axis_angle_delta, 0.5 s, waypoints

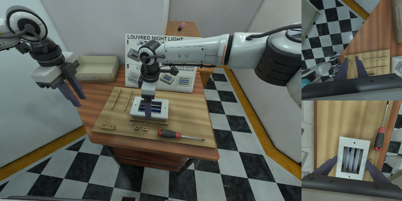R 495 29 871, 0 0 -100, -100 8 0, 111. L 437 305 959, 0 0 -100, 100 -8 0, 29. Base. Head 4 48. Camera 149 5 1298, 67 4 -74, 6 -100 0

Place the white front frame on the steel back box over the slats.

right position: 0.0 0.0 -0.3; rotation: 0.03 -0.09 -1.00 0.5; gripper: 12.3
left position: 0.0 0.0 0.0
base: 0.0 0.0 0.0
